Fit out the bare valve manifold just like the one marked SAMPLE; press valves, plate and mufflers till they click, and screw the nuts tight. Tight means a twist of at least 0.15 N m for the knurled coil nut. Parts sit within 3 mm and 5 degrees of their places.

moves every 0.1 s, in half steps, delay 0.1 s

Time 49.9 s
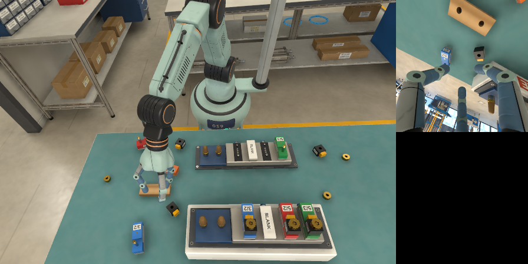C549 R454657324486590459599511493055t500465647i531518647m470518647e499573424

R432522407514470488500
R441530420512474485500
R453538434509480486500
R473538460504488491500
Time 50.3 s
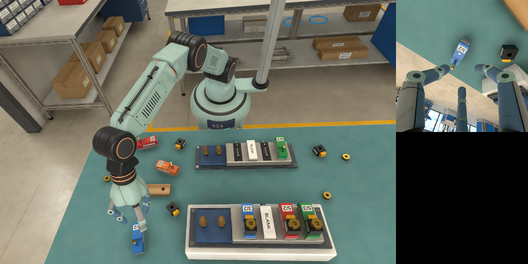C549 R443662309501594467599503511055t500465647i531518647m469518647e486591408

R486534482500494496500
R497518495
R501506497
hold
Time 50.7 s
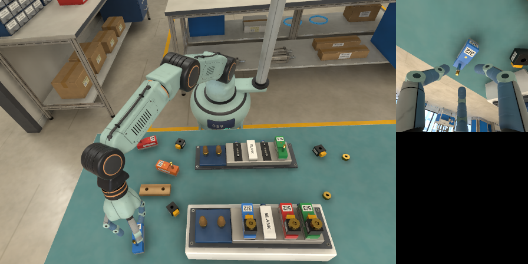C549 R441667305505595468599500515055t500465647i531518647m469518647e479603401

hold
R502518504
R504536507
R505546504
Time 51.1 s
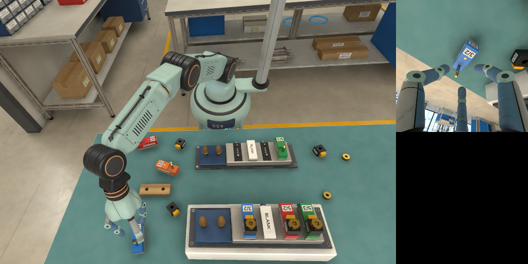C549 R441671305505595468599500515055t500465647i531518647m469518647e480602401

R501548502
R500544500
R500538500t500506500i494497500m506497500
R500532500t500512500i489494500m511494500
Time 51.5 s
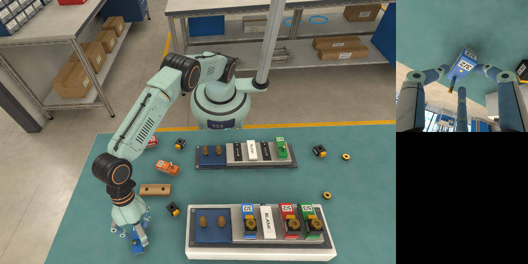C549 R441681306505595468599500515053t500466647i530517647m470517647e480604400

R500526500t500512500i489493500m511494500
R500514500t500503500i489493500m511493500
Rt500504498i498498498m502497498
R500504500t500508497i497496497m504495497
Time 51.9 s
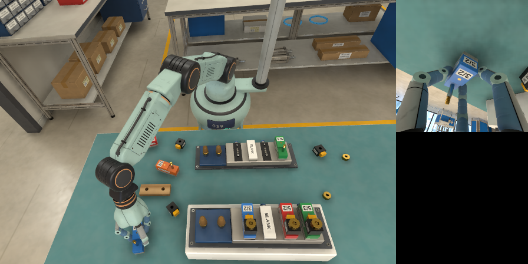C549 R441684306505594468599500515035t500471648i520513648m480513648e480605400

Rt500512495i494494495m506493495
Rt500512496i493493496m507492496
Rt500511497i494492497
Rt500510497i495492497m506492496
Ri496492497m505491496
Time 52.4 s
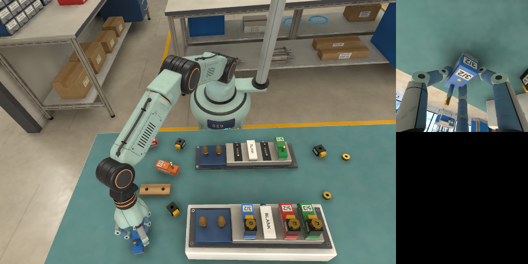C549 R441684305505594468599500515034t500472647i519513646m481513646e479605400

hold
R500498500
R501484502
R505466504498500501500t500511496i497492498m503492498
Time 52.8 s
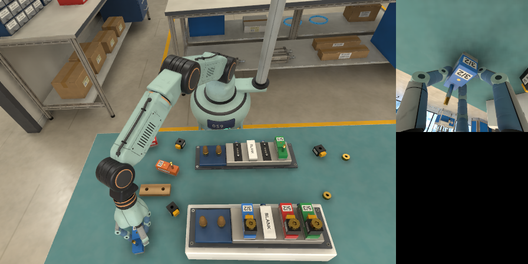C549 R441684306505595468599500515033t500471647i519513645m481512645e480605400

R519444515497502506500
R536428531493504513500
R557430549489506517500t500512496i498492498
R573442563486508521500
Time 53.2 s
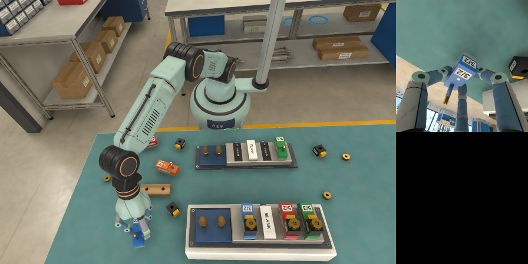C549 R445673309500594465599505513033t500471647i519512646m481512646e485594405

R581456570489508517500m502492498
R588468574492506511500
R589478576496506502500
R586482575502504495500
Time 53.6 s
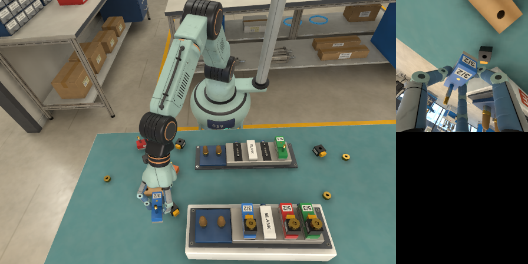C549 R462663323486589456598518507033t500471647i520512646m481512646e501573424

R587486577504504491500
R589490576505504488500
R589494576505504488500
R589494576505504488500
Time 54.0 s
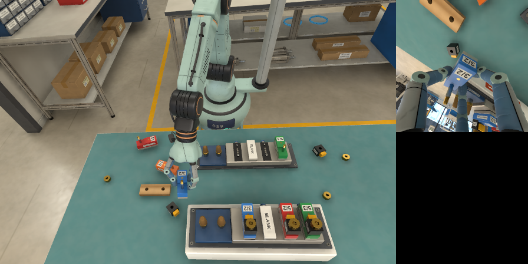C549 R481660340489590457599514503033t500471647i520512646m481512646e509564440

R586496575505504488500
R586498575505502488500
R586502575507502487500
R588504574510502488500
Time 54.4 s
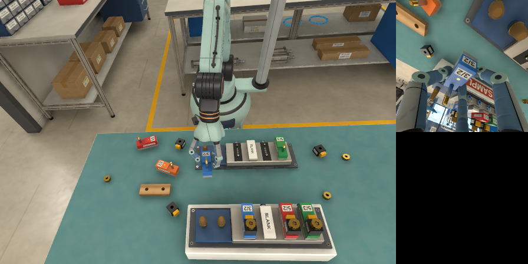C549 R502659358496591459600505501033t500471647i520512646m481512646e514558460

R587508572512504492500
R584514571509504495500
R571524560505502497500
R555532546506502499500
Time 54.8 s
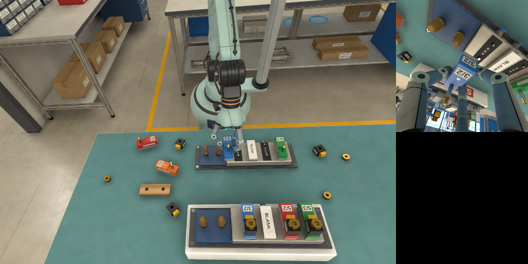C549 R521662374499593464600501498033t500471647i520512646m481512646e511558470

R531534525
R514530509
R504516503
hold
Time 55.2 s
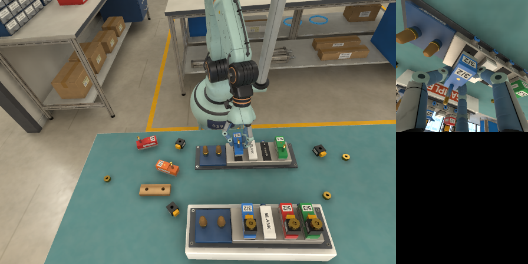C549 R526668379498594466600501497033t500471647i520512646m481512646e511558468

hold
hold
R500500500
R500504500501500502500
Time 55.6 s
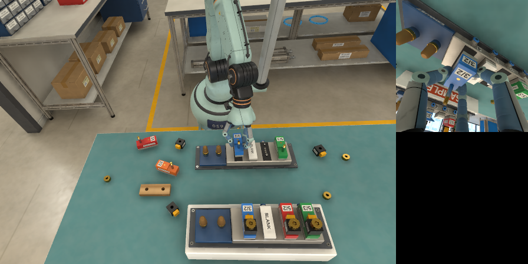C549 R526669379499594466600500497033t500471647i520512646m481512646e511558468

R500510500502502504500
R501512497500502504500
R501510497500502504500
R502510499
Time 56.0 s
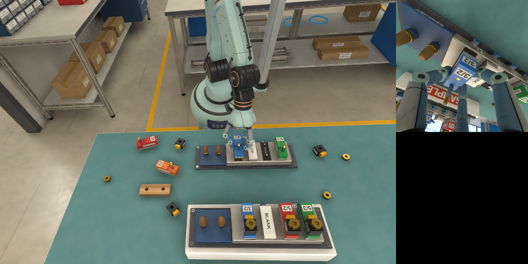C549 R526671379496594467600503496033t500471647i520512646m481512646e511558466

R500510500
R500510500
R500510500
R500510500
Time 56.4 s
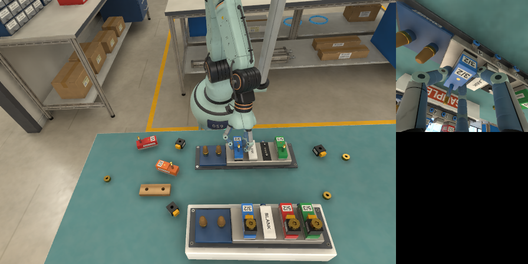C549 R527673379495594467600504496033t500471647i520512646m481512646e512558464

R500510500
R500510500
R500512500
R500498500
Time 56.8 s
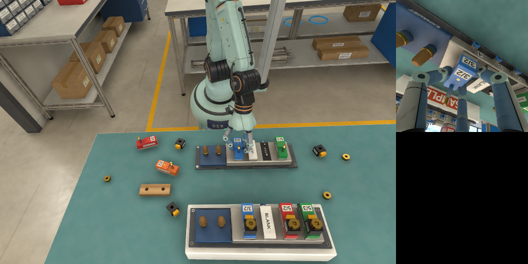C549 R527675379495594467600504496033t500471647i519512645m481512646e512558462

Rt500511496i493495496m508495496
hold
hold
hold
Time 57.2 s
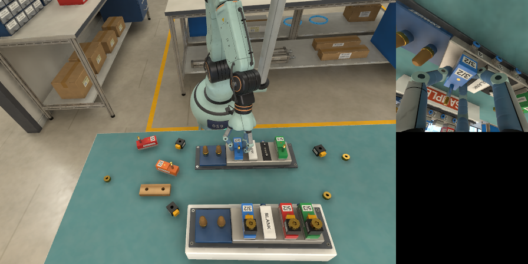C549 R526675379495594467600504496030t500471647i517512644m484513644e512558462

hold
R501496502i496494498m504494498
R501494502
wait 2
R501498502t500509497i497495498m502495498
Rt500503499i499498499m501498499
Rt500499500i501501500m499501500
Rt500497500i503502500m497502500
Rt500496499i505502500m495502500
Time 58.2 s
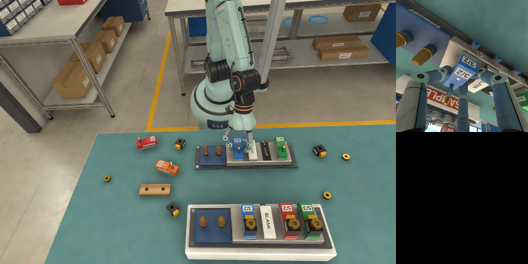C549 R527675379495594467600504496034t500469647i517513644m484514645e512558462

R500500500i504502500m496502500
Rt500499500i505502501m494502501
R500498500t500501500i505501501m494502501
R498482501i506501502m495501501
